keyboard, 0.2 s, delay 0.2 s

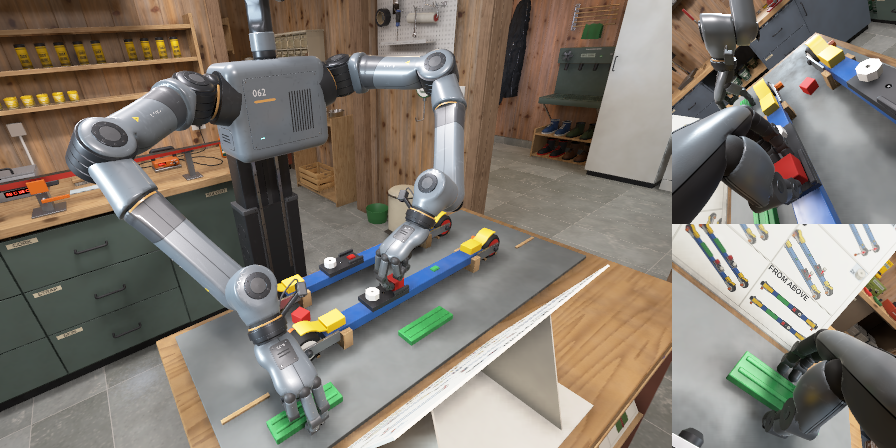R -89 547 406, 1 100 0, 57 -1 -82, 49, tips 17 14 124, 27 80 125, 6 80 125, -13 40 66. L 98 483 668, -1 100 1, 80 0 60, 23, tips 17 -23 123, 25 -63 124, 6 -64 124, -14 -42 56. Base. Camera 576, -3 45 89, 100 6 0

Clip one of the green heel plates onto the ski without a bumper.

R> z5 L> r7 x15 index 0 0 -1
